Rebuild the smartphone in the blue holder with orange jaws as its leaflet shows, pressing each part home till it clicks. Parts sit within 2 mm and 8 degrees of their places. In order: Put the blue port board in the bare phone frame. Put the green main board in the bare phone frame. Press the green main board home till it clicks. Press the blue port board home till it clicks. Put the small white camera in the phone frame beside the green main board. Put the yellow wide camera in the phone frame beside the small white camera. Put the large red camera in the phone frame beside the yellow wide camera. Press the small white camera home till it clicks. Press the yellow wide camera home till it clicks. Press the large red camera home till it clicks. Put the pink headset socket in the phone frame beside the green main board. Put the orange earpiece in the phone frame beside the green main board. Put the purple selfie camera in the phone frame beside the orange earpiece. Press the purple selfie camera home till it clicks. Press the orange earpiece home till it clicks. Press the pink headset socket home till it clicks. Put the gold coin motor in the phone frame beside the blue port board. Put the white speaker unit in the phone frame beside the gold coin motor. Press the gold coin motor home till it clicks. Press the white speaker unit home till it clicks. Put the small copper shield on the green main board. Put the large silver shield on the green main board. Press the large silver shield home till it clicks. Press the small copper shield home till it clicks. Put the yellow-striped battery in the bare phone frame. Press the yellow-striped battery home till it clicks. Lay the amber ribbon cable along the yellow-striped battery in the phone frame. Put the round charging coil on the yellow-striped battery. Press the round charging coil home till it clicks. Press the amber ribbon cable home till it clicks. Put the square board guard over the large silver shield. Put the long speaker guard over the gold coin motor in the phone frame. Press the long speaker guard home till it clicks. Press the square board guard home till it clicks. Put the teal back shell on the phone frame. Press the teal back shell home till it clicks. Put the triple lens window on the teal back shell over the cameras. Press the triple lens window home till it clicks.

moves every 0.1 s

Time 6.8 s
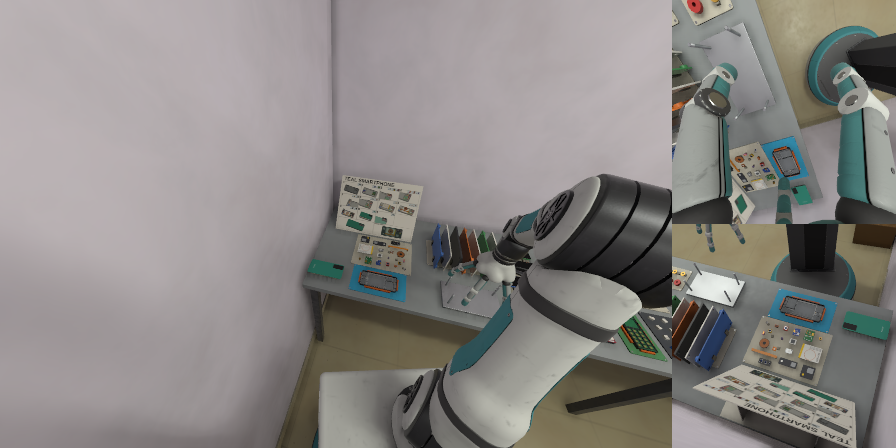C543 R618661347500600500400500497158t500410647i585472647m553573647r447573647l415472647e566537285

R500499499
Ri502499499l498499499
Ri510497495l490497495
Ri519494489l481494489
Ri518494489l482494489
Ri516495489l484495489
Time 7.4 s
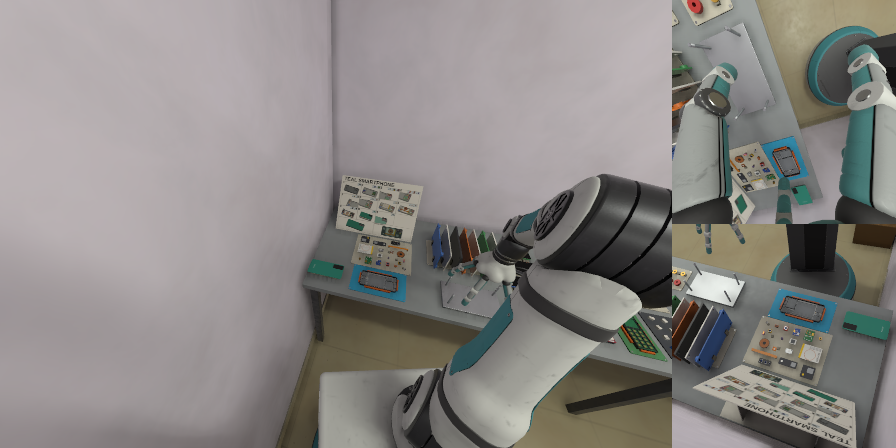C543 R618661347500600500400500497158t500410647i603466637m553573647r447573647l397466637e566537285

Ri512496491l488496491
hold
hold
hold
R497500501500503500500t500504500m498497500r502497500
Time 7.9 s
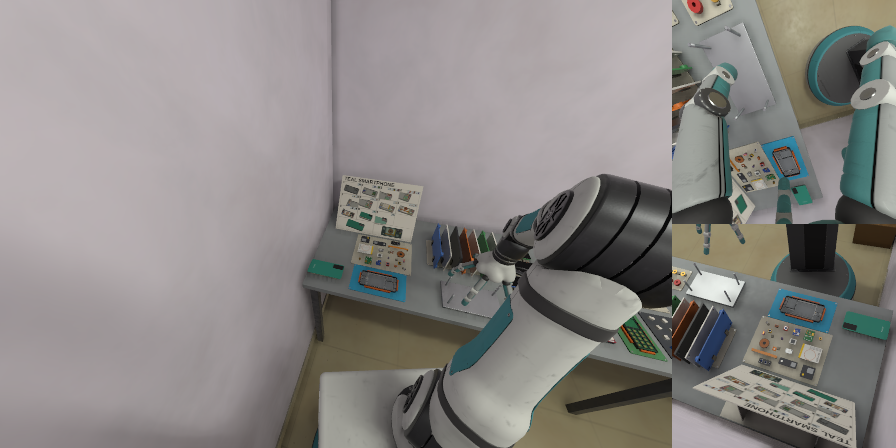C543 R618661347500600500400500498158t500410647i613463629m553573647r447573647l387463629e566537285

R495500503500508500500t500507500m496494500r504494500
R491499506500514500500t500510500m494492500r506492500
R487499509500520500500t500510500m494492500r506492500
R482499512501527500500t500509500m494492500r506492500
R478499515501532500500t500507500m494492500r506492500
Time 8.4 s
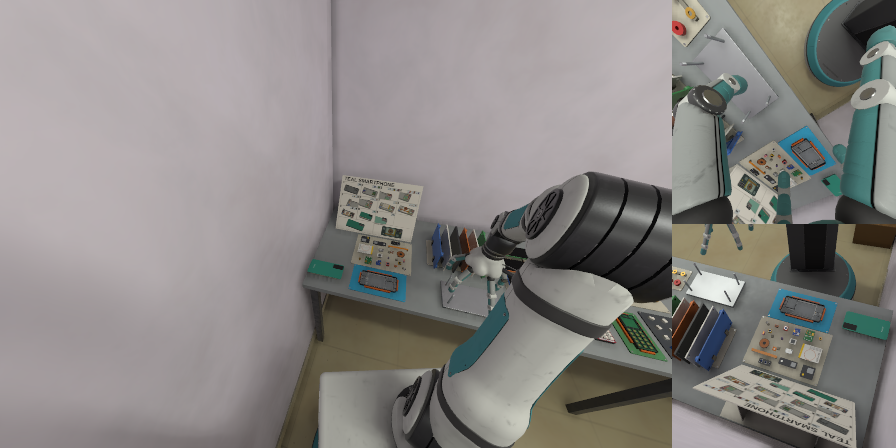C543 R611661352500600500406500533134t500425647i613463629m544561647r456561647l387463629e564537286

R474499517500537500500t500505500m494491500r506491500
R472500519500541500500t500505500m494491500r506491500
R472500520501543500500t500506500m494491500r506491500
R472499520501544501500t500507500m493491500r507491500
R472499520501544501500t500508500m493491500r507491500
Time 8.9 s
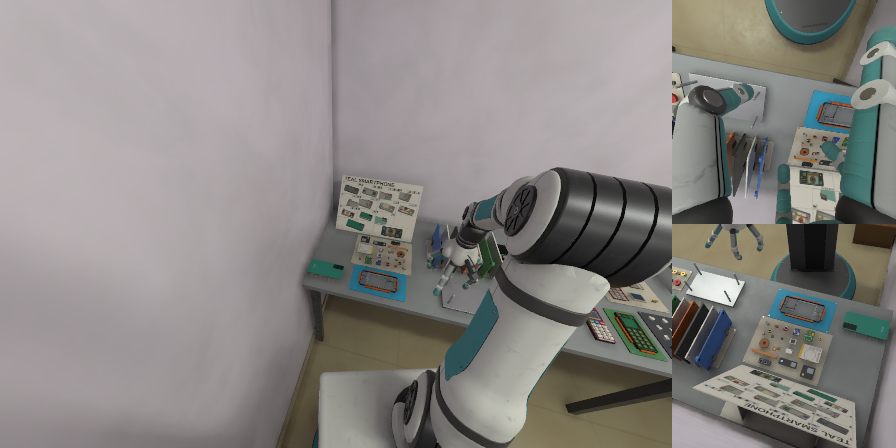C543 R596661363500600500456500590106t500434647i613463629m534547647r466547647l387463629e561537289

R471499521501544501500t500508500m493491500r507491500
R471499521501545501500t500508500m493491500r507491500
R471499520500545501500t500508499m493491497r507491497
R472499520500544501500t500508500m493490493r507490493
R472499520501543500500t500509500m493490490r507490490
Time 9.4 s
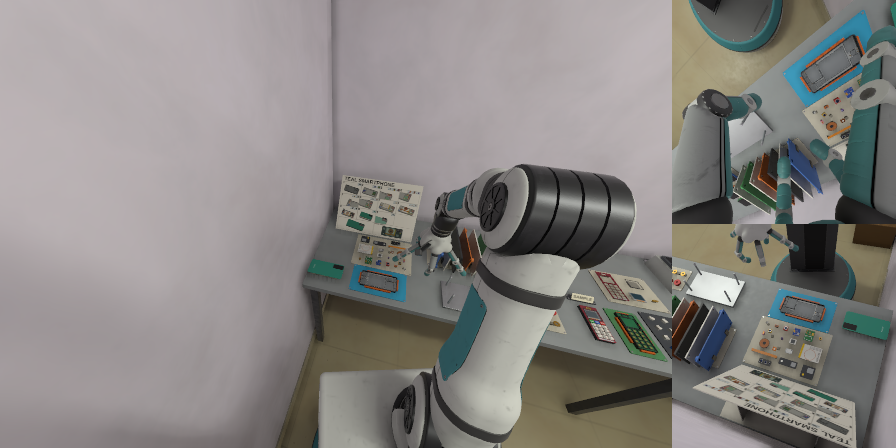C543 R581661375500600500535499594073t500447647i613463629m524533642r476533642l387463629e557539295

R472499520501544500500t500510500m494491489r506491489
R471499519501544501500t500511495m494492492r506492492
R472499520501544501500t500511492m494492496r506492496
R472500520501544501500t500511488m494492498r506492498
R473499520501543501500t500511490m497495499r503495499
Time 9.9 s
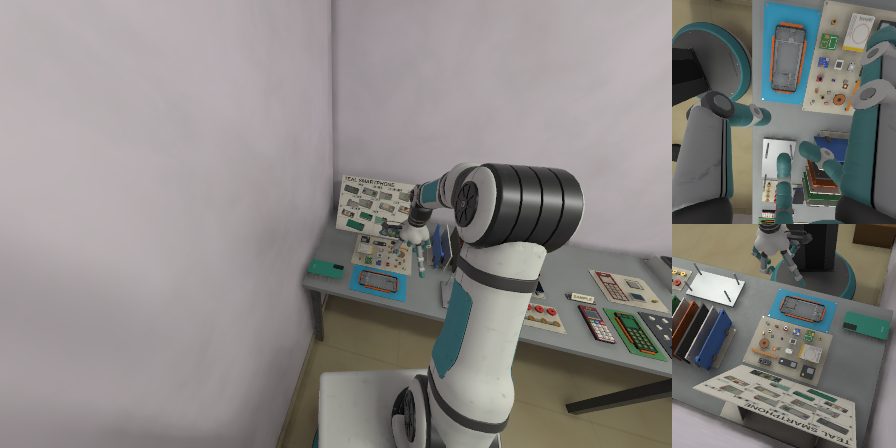C543 R566662386501600501592499539040t500465637i613463629m514520633r486520633l387463629e553542301

R474499519501541501500t500511494m498497500r502497500
R476499516501537501500t500509498
R480500514501532501500t500506499m499499500r501499500
R484502511501526501500t500505500
R488507508501520500500t500499500
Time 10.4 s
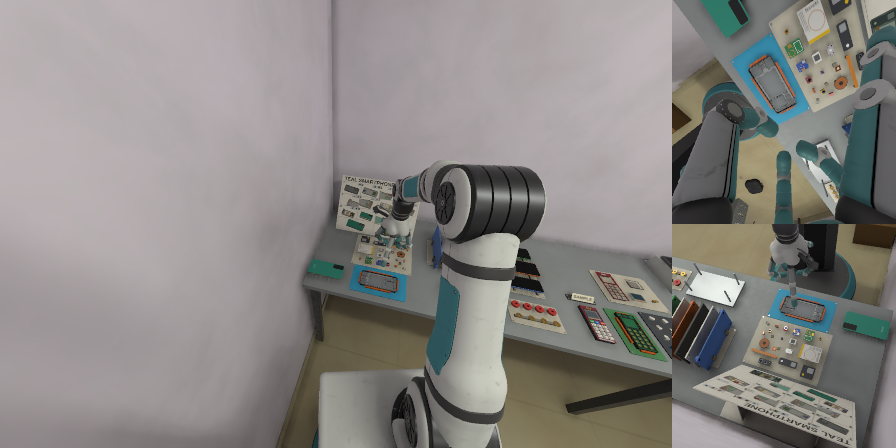C543 R555662394501600502598500481029t500477633i613463629m513518633r487518633l387463629e549545306

R493515505500513500500t500502500
R497522502500506501500
R500525500500502501500
R501524499
R501518498
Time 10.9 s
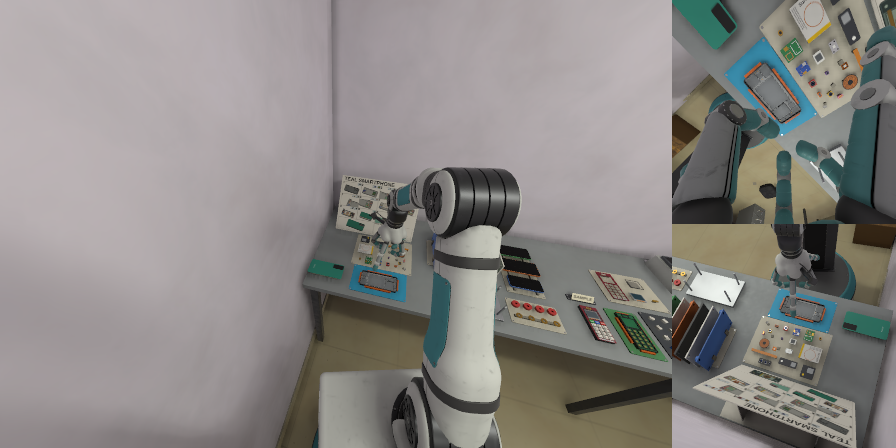C543 R553673395500600501596500472028t500478632i613463629m513518633r487518633l387463629e548549313

R500511499501500500500
R500505499
R501502499
hold
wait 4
R501498498
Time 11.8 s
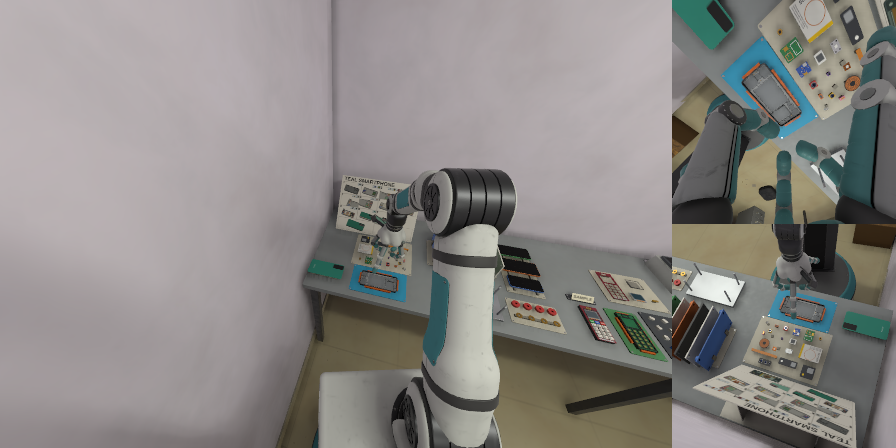C543 R553677395500600502596500472028t500478632i613463629m513518633r487518633l387463629e548550314

hold
hold
hold
B502500500
B509499500
B520498500
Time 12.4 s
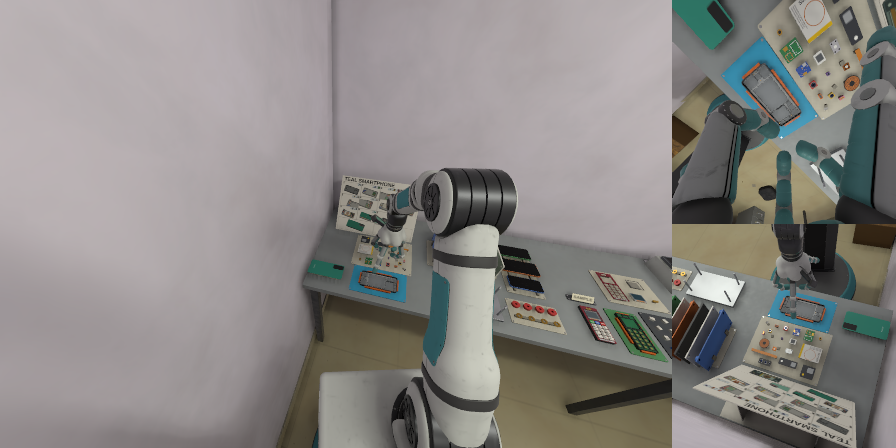C543 R553676395500600502596500472028t500478632i613463629m513518633r487518633l387463629e549550315

B531497500
B538496500
B537496500
B530496500
B518498500
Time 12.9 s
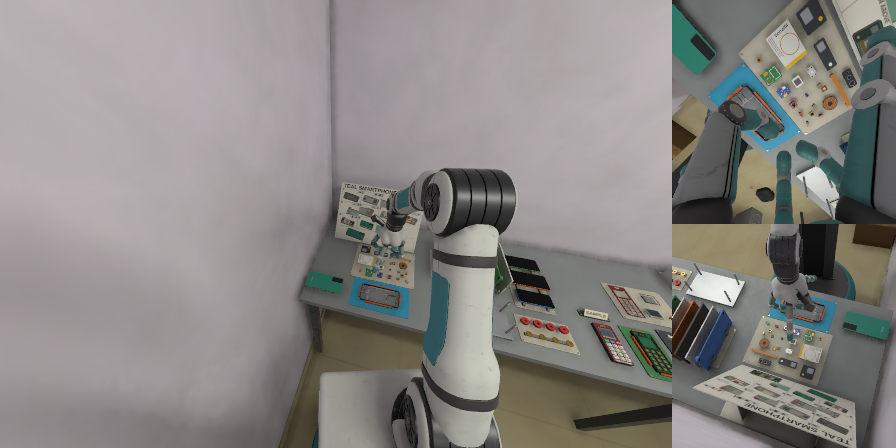C543 R553677395500600501596500472028t500478632i613463629m513518633r487518633l387463629e548550313

hold
hold
hold
hold
hold
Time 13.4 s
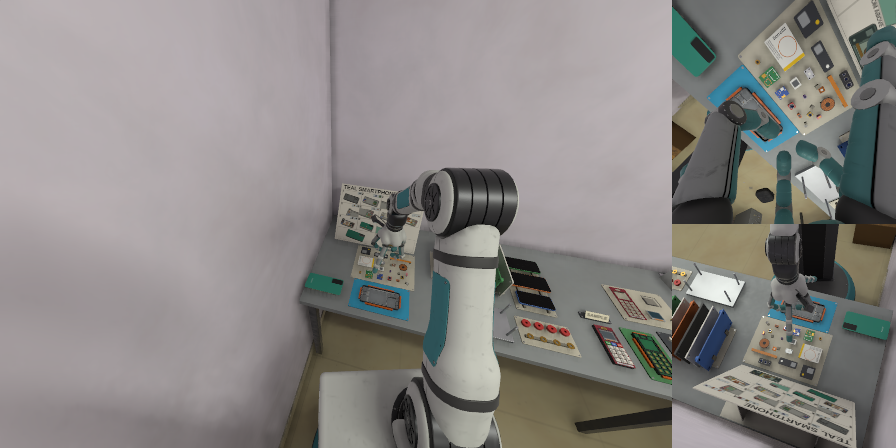C543 R553676395500600502596500472028t500478632i613463629m513518633r487518633l387463629e549550315

hold
hold
hold
R501500499
R501505499e500507501
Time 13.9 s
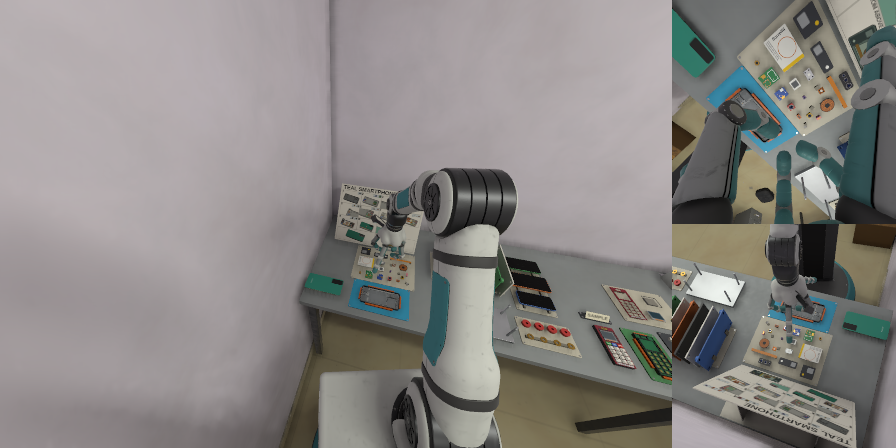C543 R553676395500600502596500472028t500478632i613463629m513518633r487518633l387463629e549550314

R501512499e500514501
R500519499e500520501
R500524499e500523503
R501524499e500523503
R501521499e500522501
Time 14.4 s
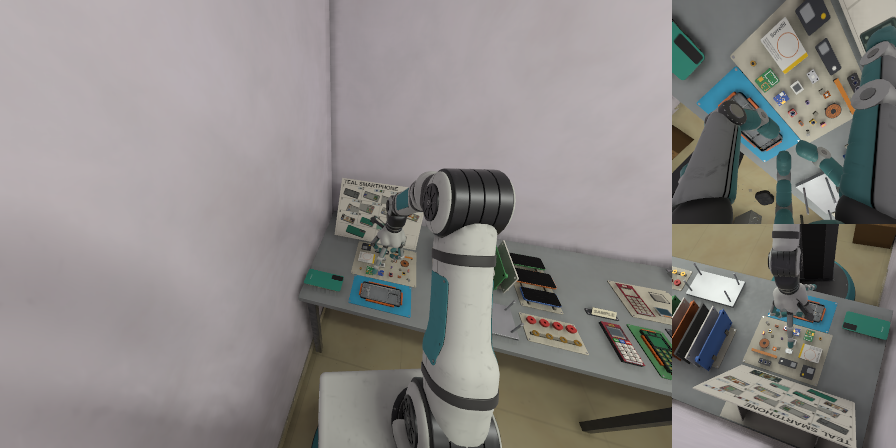C543 R553678395500600502596500472028t500478632i613463629m513518633r487518633l387463629e549551315

R501520499e500522501
R500520499e500522501
R501521499e500522501
R501520499e500522501
R501520499e500522501
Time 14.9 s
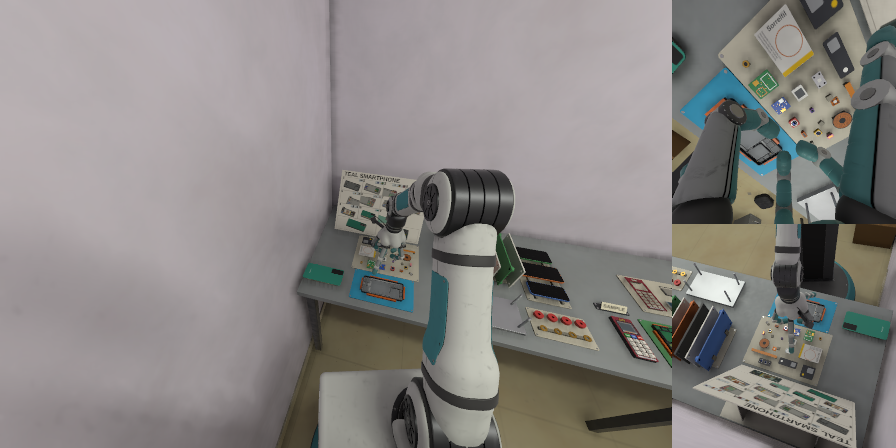C543 R553678395500600502596500472028t500478632i613463629m513518633r487518633l387463629e549551315

R500519499e500521500
R500517499e500520499
R501511499e500517497
hold
hold
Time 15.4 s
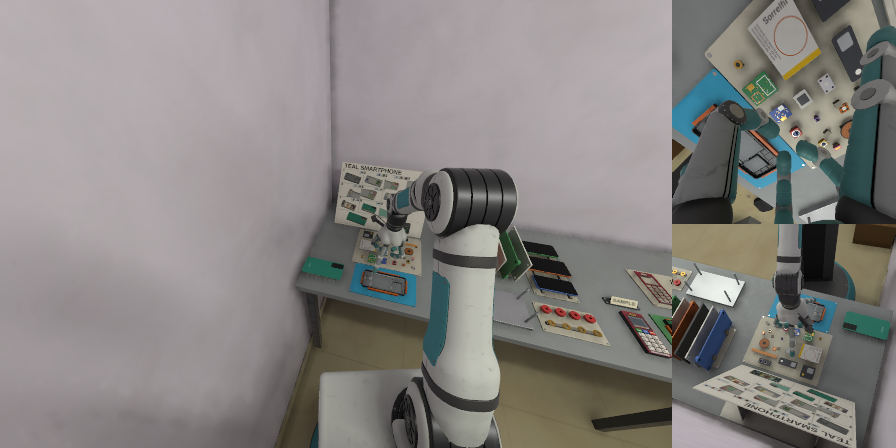C543 R553676395500600502596500472028t500478632i613463629m513518633r487518633l387463629e549550314

hold
hold
hold
R499511499
R498522498
